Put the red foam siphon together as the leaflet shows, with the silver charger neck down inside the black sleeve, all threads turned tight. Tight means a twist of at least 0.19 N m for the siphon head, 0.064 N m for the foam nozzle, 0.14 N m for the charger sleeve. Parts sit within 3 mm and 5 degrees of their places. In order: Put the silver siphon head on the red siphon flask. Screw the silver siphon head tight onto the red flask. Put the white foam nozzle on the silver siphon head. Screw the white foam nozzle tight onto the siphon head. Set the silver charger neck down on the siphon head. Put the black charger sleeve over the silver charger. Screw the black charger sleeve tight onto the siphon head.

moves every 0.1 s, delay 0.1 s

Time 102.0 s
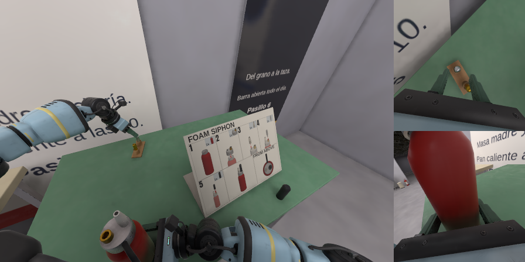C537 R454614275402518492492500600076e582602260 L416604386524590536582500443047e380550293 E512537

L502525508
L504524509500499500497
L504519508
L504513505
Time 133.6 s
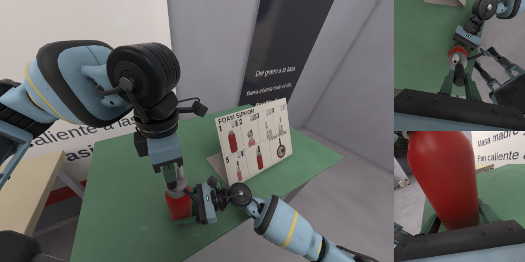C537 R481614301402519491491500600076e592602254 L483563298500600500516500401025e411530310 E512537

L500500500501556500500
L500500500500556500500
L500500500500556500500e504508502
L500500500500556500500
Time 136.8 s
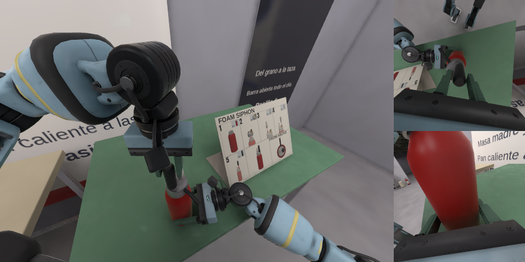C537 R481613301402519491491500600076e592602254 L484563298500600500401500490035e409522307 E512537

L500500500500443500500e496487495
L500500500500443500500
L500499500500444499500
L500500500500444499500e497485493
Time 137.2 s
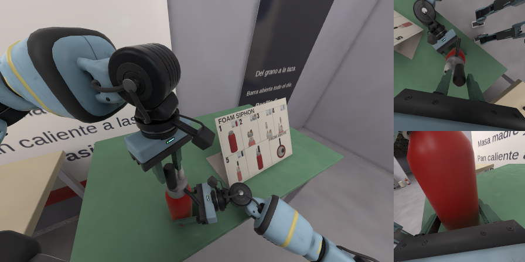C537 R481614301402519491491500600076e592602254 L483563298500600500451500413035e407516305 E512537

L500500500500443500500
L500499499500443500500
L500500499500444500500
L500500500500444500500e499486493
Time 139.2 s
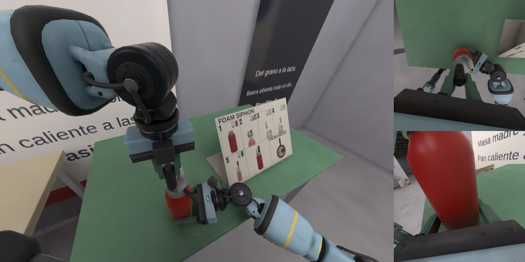C537 R481614301402519491491500600076e592602254 L483563298500600500599500514025e406507300 E512537

L500500499500555500500
L500500500500555500500e501512506
L500500500500553500500e501504502
L500500500500553500500
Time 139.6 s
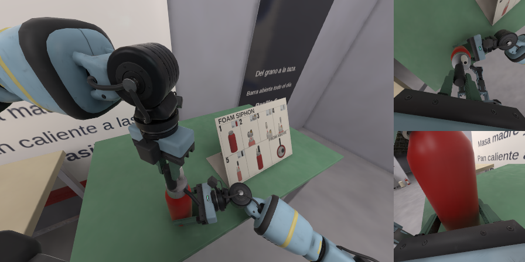C537 R481614301402519491491500600076e592602254 L483563298500600500578499438025e407512303 E512537

L500500499501554500500
L500500500501555500500e501511505
L500500500500555500500
L500500500500555500500
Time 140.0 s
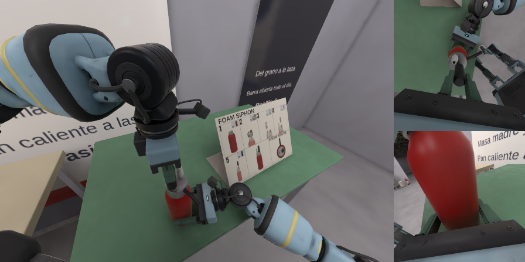C537 R481614301402519491491500600076e592602254 L483563298500600500519500402025e407516305 E512537

L500500500501556500500e502511504
L500500500501556500500
L500500500500555500500
L500500500500555499500e500510503
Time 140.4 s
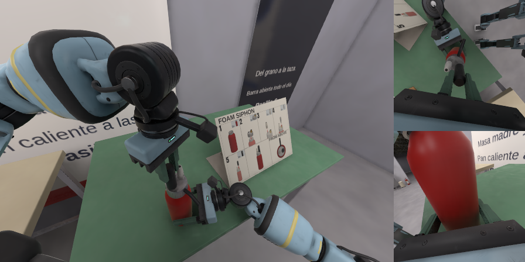C537 R481613301402519491491500600076e592602254 L483563298500600500440500420025e408521307 E512537

L500500500500555499500
L500500500500555499500
L500500500500555499500e503511503
L501500500500555499500
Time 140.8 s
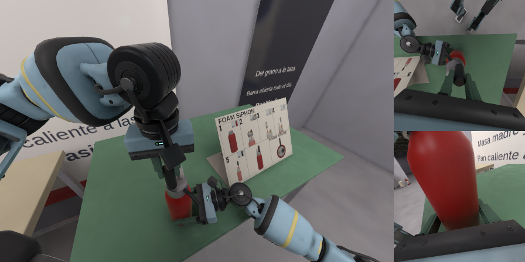C537 R481613301402519491491500600076e592602254 L483563298500600500400500501025e410527309 E512537

L501500500500556499500
L501500500500556499500e502512503
L500500500500555499500
L500500499500551499500e501506501
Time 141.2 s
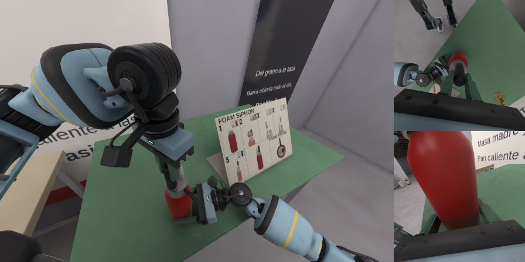C537 R481613301402519491491500600076e592602254 L483563298500600500433500575025e412532310 E512537

L500500499500542499500e496491497
L500500500500529500500e495489497
L500500500500514500500
L501500500500504500500
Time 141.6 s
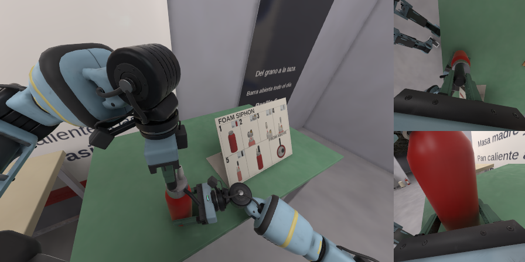C537 R481614301402519491491500600076e592602254 L483563298500600500479500598025e411530310 E512537

hold
hold
L500500500500500499510
hold
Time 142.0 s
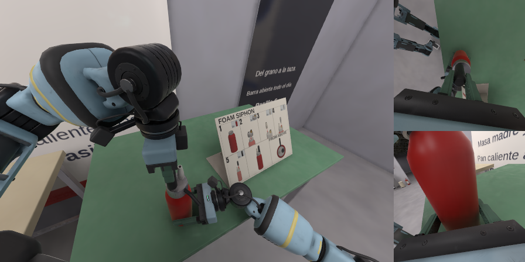C537 R481614301402519491491500600076e592602254 L483563298500600500483500599025e411530310 E512537

hold
hold
L500500499500495500500
L500500499500482500500
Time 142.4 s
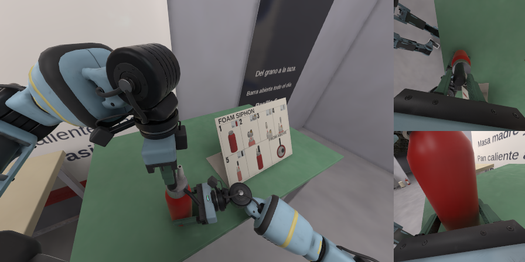C537 R481614301402519491491500600076e592602254 L483563298501600500482500598035e410530309 E512537

L500500500500467500500e497487497
L500500500499455500500e494475492
L500499500499447500500
L499499500500444500500e496484494
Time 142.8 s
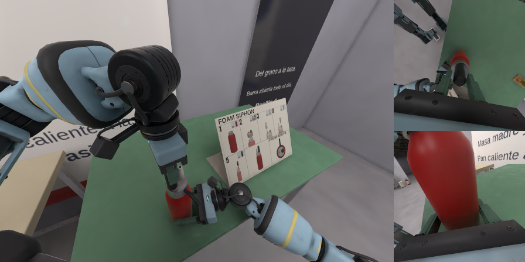C537 R481614301402519491491500600076e591602254 L484564298500600500442500581035e409525308 E512537

L499499500500444500500
L500500500500444500500e497487495
L500500500500443500500
L500500500500443499500
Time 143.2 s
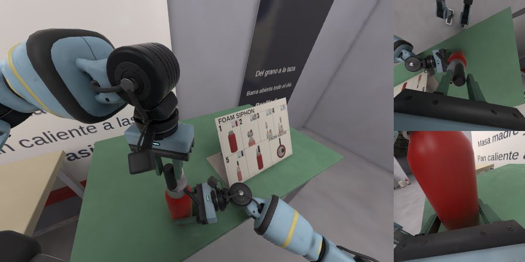C537 R481614301402519491491500600076e592602254 L483563298500600500401500511035e408518306 E512537

L500500500500445499500e496488494
L500500500500447500500
L501499500500448500500
L500499500500446500500
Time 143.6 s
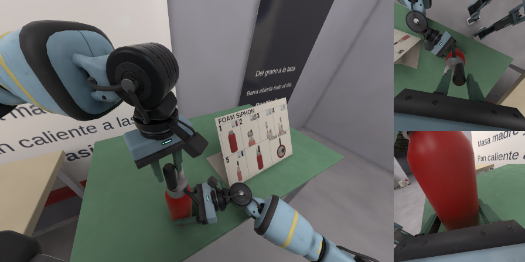C537 R481613301402519491491500600076e592602254 L483563298500600500425500434035e407513303 E512537

L500500500499445500500
L500500500500444500500
L500500500500444500500e499486493
L500500499500444499500
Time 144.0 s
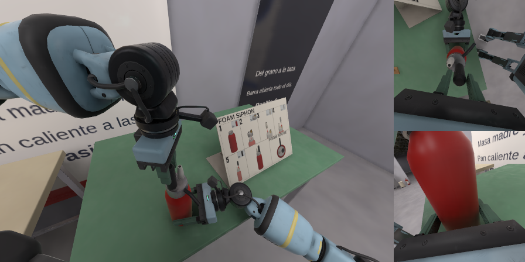C537 R481613301402519491491500600076e592602254 L483563298500600500498500400035e407509301 E512537

L500499500500444499500
L500500500500444500500e501484491
L500500500500443500500
L500499500500444500500
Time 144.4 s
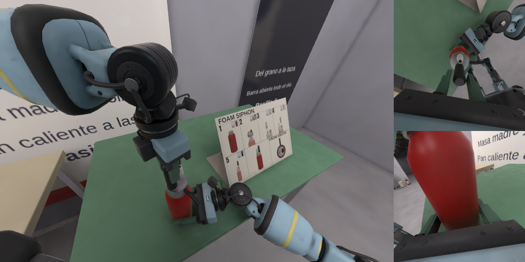C537 R481614301402519491491500600076e592602254 L484563298500600500580500440035e407501297 E512537

L500500500500444500500e502485491
L500500500500444500500
L500500500500447500500
L500500500499461500500
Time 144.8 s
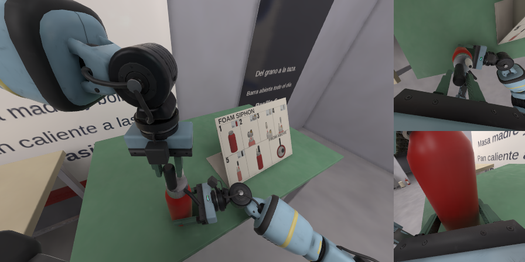C537 R481614301402519491491500600076e592602254 L483563298500600500600500510035e407496294 E512537

L500499500500478500482e499502501
L500499500500491500500
L499500500500497500500
hold
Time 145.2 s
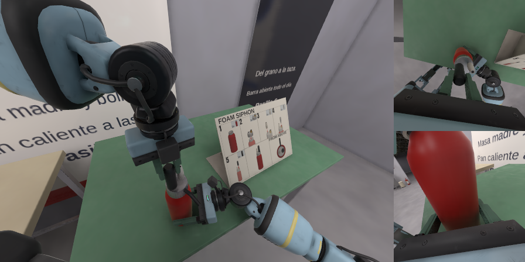C537 R481613301402519491491500600076e592602254 L483563298500600500588500548026e408495293 E512537

L500500500500503500500
L500500500500514500500e499510507
L500500500500528500500
L500501500500541500500
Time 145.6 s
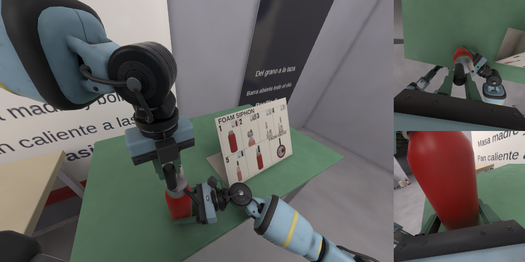C537 R481614301402519491491500600076e592602254 L483563298500600500592500540026e407497295 E512537

L500501500500551500500
L500501500500555500500e499514508
L500501500500555500500
L500501500500555500500
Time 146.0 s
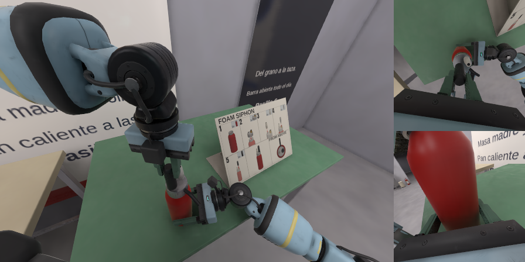C537 R481614301402519491491500600076e592602254 L483563298500600500596499471026e406504298 E512537

L500501500500555500500e500513507
L500500500501555500500
L500500500501555500500
L500501500500555500500e501513506
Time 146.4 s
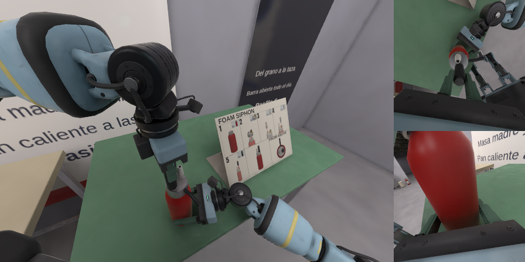C537 R481614301402519491491500600076e592602254 L483563298500600500534500406026e407511303 E512537

L500501500500556500500
L500500500501556500500
L500500500501555500500e501511505
L500501500500555500500
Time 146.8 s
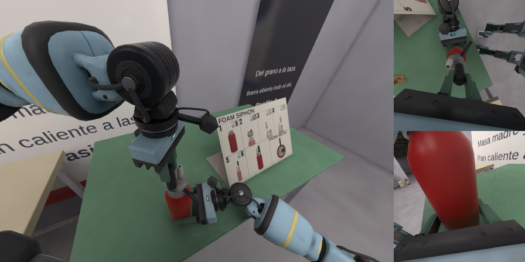C537 R481613301402519491491500600076e592602254 L483563298500600500453500412026e407516305 E512537

L500501500500555500500e501510504
L500500500500555500500
L500500499500556499500
L500500500500556499500e501513504
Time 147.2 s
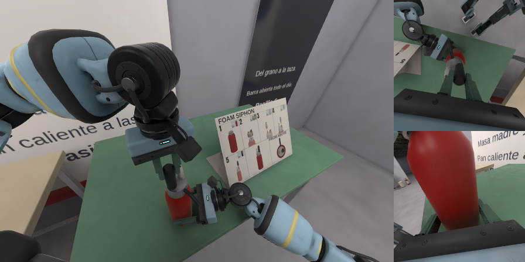C537 R481613301402519491491500600076e592602254 L483563298500600500406500465026e408520306 E512537

L501501500500555500500
L501501499500555500500e502511504
L500500500500555499500
L500501500500555499500
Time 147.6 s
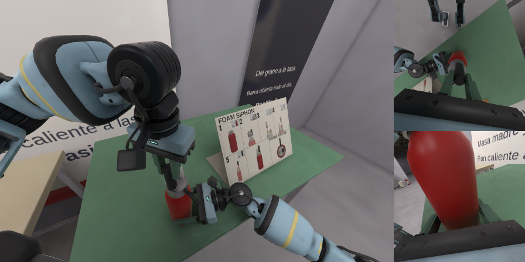C537 R481613301402519491491500600076e592602254 L483563298500600500411500546026e409525308 E512537

L500500500500553500500e502506502
L500500499500544500500
L500500499500532500500e500503501
L500500500500517500500
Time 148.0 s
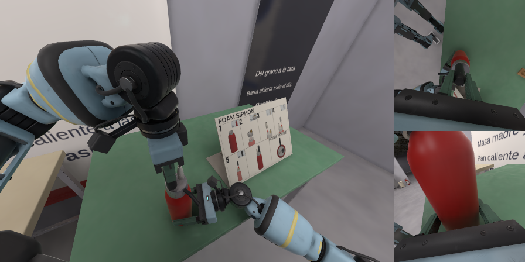C537 R481613301402519491491500600076e592602254 L483563298500600500473500596026e410529309 E512537

hold
L500500500500501500500
hold
hold
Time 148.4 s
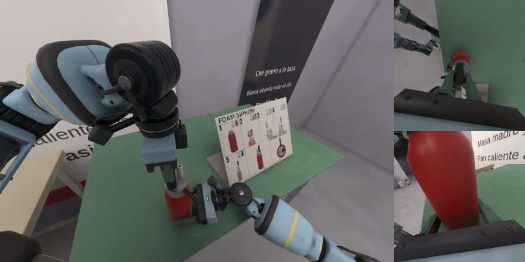C537 R481613301402519491491500600076e592602254 L483563298500600500482500598026e411529309 E512537

L500500500500500500510
hold
hold
hold
L500500499500496500500
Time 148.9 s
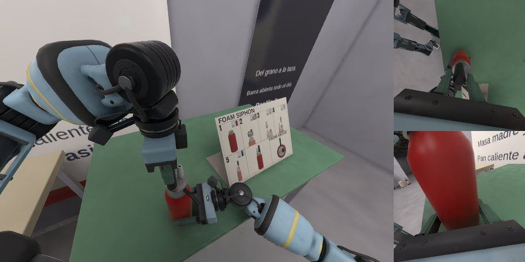C537 R481613301402519491491500600076e592602254 L483563298500600500482500598036e411529309 E512537

L500500499500484500500
L500500500500471500500e496492498
L500500500500457500500
L500500500500448499500
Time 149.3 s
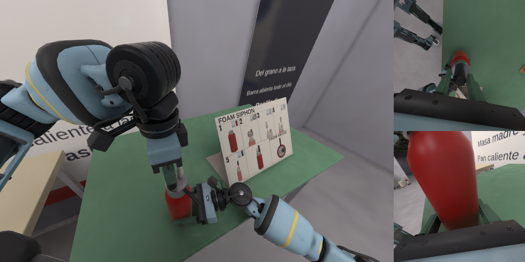C537 R481614301402519491491500600076e592602254 L483563298500600500453500588036e410527309 E512537

L500500500500445499500e496487495
L500499500500444500500
L500499500499444500500
L500500500499444500500e497489496
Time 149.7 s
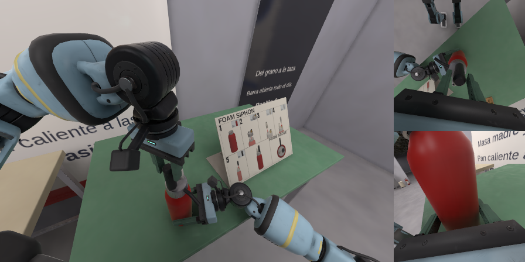C537 R481613301402519491491500600076e592602254 L483563298500600500403500525036e408521307 E512537

L500500500500443500500
L500500500500443500500e497485494
L500500500500444500500
L500499500500444500500
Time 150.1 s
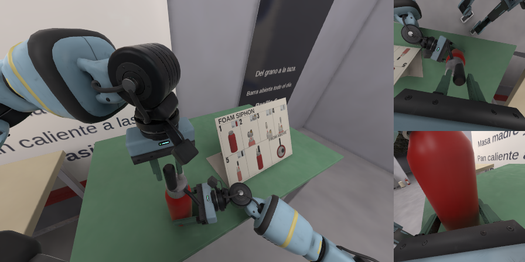C537 R481614301402519491491500600076e592602254 L483563298500600500418500443036e407516305 E512537

L500500500500444500500
L500500500500444500500e497485493
L500500500500444500500
L500499499500444500500
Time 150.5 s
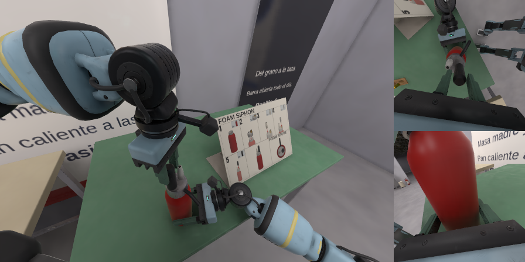C537 R481613301402519491491500600076e592602254 L483563298500600500477500403036e407512303 E512537

L500500500500444500500
L500500500500444500500e499485492
L500500500500444500500
L500499500501444500500
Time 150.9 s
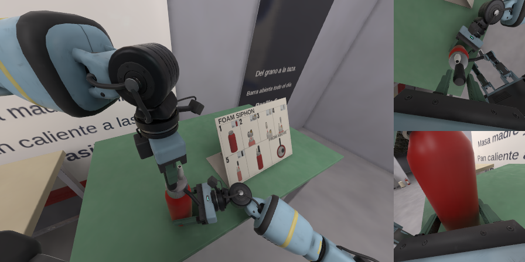C537 R481613301402519491491500600076e592602254 L483563298500600499558499418036e407506300 E512537

L500500500500444500500e501485491
L500500500500444500500
L500499500500444500500
L500499500500447500500
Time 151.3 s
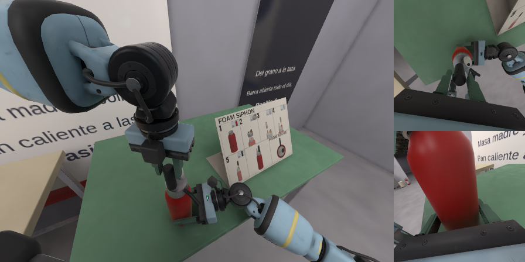C537 R481613301402519491491500600076e592602254 L483563298500600500599500489036e407500296 E512537

L500500500500462500500
L500500500500478500481e499501501
L500500500500490500500
hold
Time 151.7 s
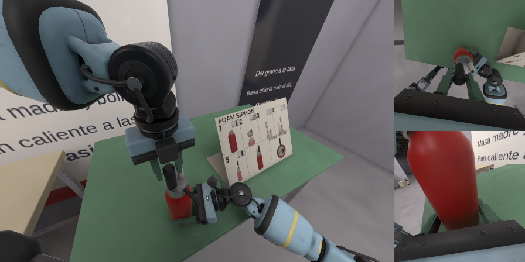C537 R481613301402519491491500600076e592602254 L483563298500600500588500547025e407497295 E512537

hold
L500500500500503500500e499505503
L500500500500514500500e498516510
L500500500500528500500
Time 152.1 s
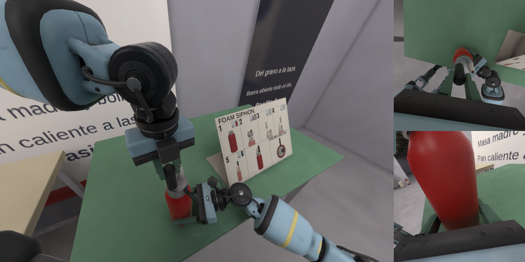C537 R481613301402519491491500600076e592602254 L483563298500600500588500547025e407498295 E512537

L500500500500541500500
L500500500500550500500
L500500500500554500500
L500500500500555500500e501513507
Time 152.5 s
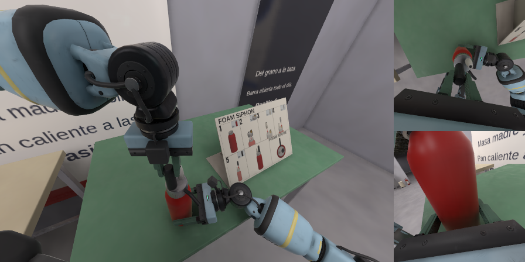C537 R481613301402519491491500600076e592602254 L483563298500600500600500491025e407506300 E512537

L500500500500556500500
L500500499500555500500e500512506
L500500500500554500500e499509504
L500500500500553500500e500505502
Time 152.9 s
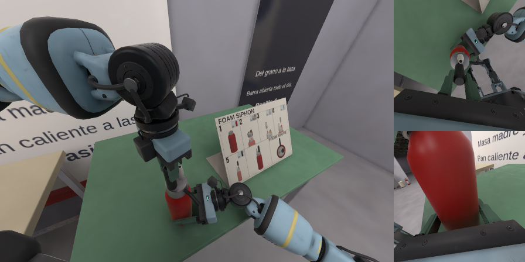C537 R481614301402519491491500600076e592602254 L483563298500600500561500421025e407512303 E512537

L500500500500554500500
L500500500501555500500
L500500500500555500500e501511505
L500500500500555500500
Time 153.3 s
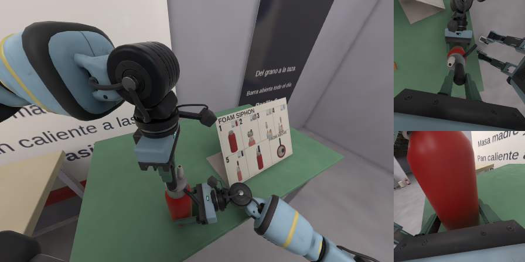C537 R481613301402519491491500600076e592602254 L483563298500600500474500403025e407517305 E512537

L500500499501556500500
L500500500500556500500e503510504
L500500500500555500500
L500500500500555499500
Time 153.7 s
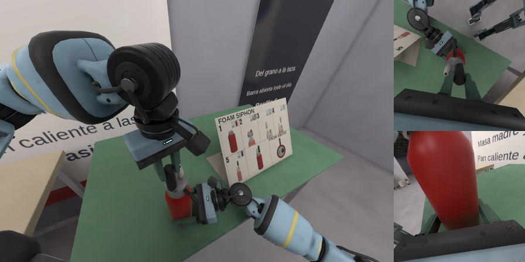C537 R481614301402519491491500600076e592602254 L483563298500600500416500445025e408521307 E512537

L500500500500555499500e503513504
L501500500500555500500
L501500500500555500500e502511504
L500500499500555499500
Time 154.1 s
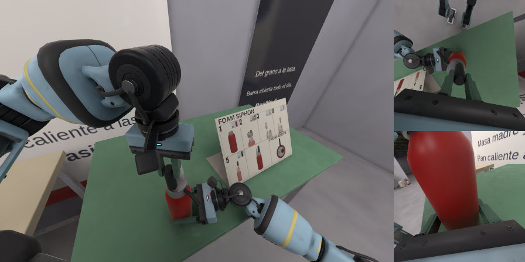C537 R482614302402519491491500600076e591602254 L483564299500600500403500525025e410527309 E512537

L500500499500556499500e502512503
L500500500500554500500e503507502
L501500500500545500500e498496499
L500500499500533500500e495488497
